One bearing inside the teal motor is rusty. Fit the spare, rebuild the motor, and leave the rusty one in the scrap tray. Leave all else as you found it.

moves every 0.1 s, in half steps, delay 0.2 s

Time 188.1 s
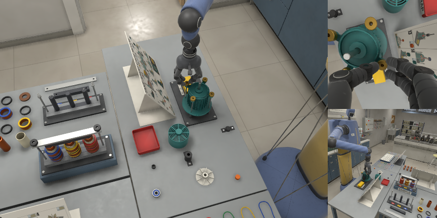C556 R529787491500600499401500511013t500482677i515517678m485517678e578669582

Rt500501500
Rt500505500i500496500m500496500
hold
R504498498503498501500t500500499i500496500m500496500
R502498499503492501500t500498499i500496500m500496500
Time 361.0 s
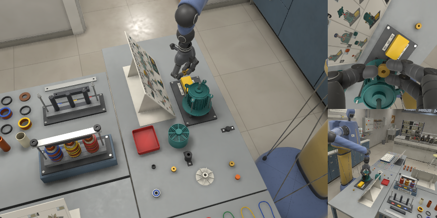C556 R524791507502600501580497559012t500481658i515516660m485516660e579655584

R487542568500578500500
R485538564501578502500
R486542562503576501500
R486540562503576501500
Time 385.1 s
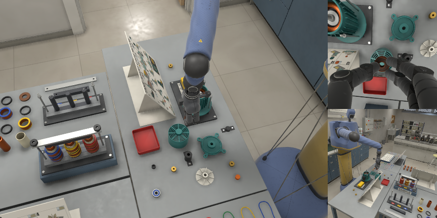C556 R523787435499600506527506404011t500483676i515517678m485516678e549656523

R410552480
R410550491
R409548498499498503500
R409548509e495536450
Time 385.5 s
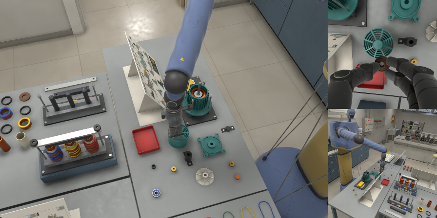C556 R505799429500600506528506404011t500483676i515517678m485516678e546665511

R412546512e494536448
R425542518e495538457
R446542516
R467530514
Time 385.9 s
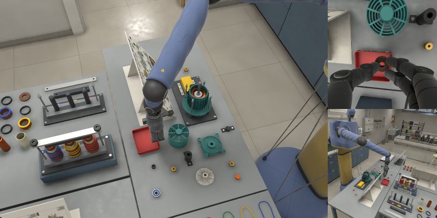C556 R486810430500600505529505404011t500483676i515517678m485516678e545672501

R490532506
R501518502
Rt500511496i500491497m500492497
hold
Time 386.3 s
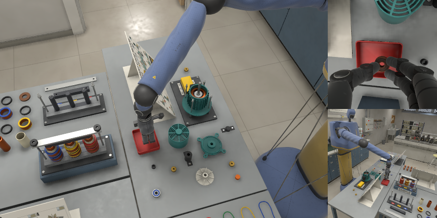C556 R480817432499600505529505404011t500483676i515517678m485516678e546677498

hold
R498512496
R495526493500498500500
R497536493
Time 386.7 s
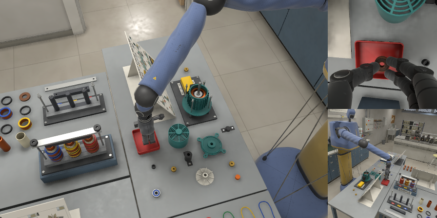C556 R480818432498600505528505404011t500483677i515517678m485516678e546678498

R498532494
R504528498
R504522500
R503516501
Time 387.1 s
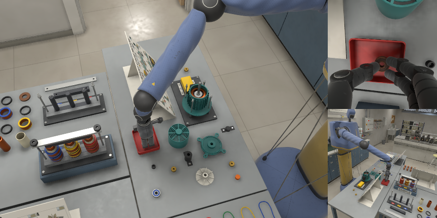C556 R479826431499600505529505405011t500483677i515517678m485516678e546684494

R502512499
hold
Rt500512495i500490496
Rt500513494i500489496m500490496
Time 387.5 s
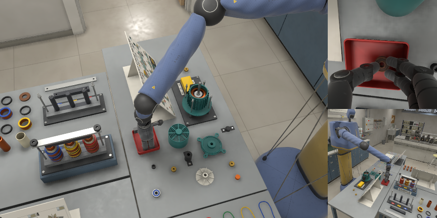C556 R479829431499600505529505405011t500483677i515517678m485516678e546686494

Rt500515493i500488495m500489495
R504502498i500487495
Rt500510496i500492497m500493497
Rt500500499i500500499m500502499
Rt500493500i500506500m500507500
Rt500492500i500507500m500509500
Rt500491501i500508501m500507501
Rt500493502m500505501
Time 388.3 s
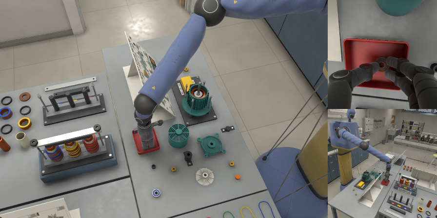C556 R479829431499600505529505405015t500481676i515519678m485518677e546686493

Rt500497501i500505501m500504501
Rt500501500i500504500
Ri500503500
hold
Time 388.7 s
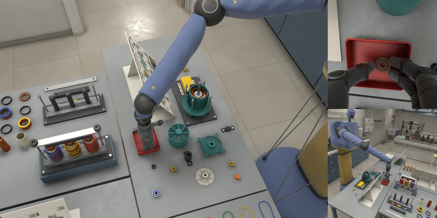C556 R479829431499600505529505405029t500473677i515524678m485524678e546686494

hold
R504482498i500500501m500500499
R504466498m500499500e498482496
R502450499i500498500m500498500e498468501
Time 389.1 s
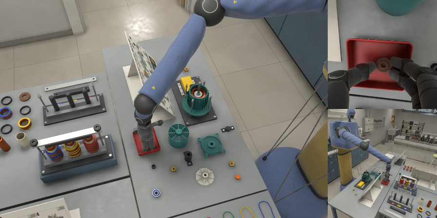C556 R479829431499600505529505405028t500475677i515526678m485525678e546685494

R503446501
R502452499
R504466498i500499500
R501482497i500499500
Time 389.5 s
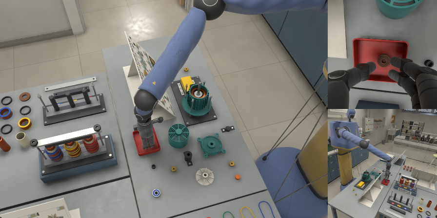C556 R479820432498600505529505405027t500475677i515525678m485524678e546678497

R502492499
hold
hold
Rm500501500
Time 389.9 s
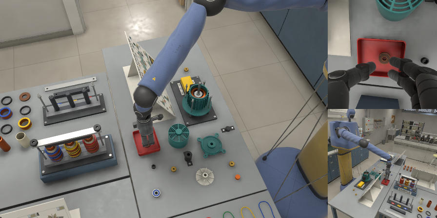C556 R479817431499600505529505405026t500475677i515524678m485523678e546677497

Rt500491504i500509503m500510503
Rt500469507i500531506m500531506
Rt500451504i500550503m500553503
Rt500446497i500552498m500554497
Ri500540494m500539494
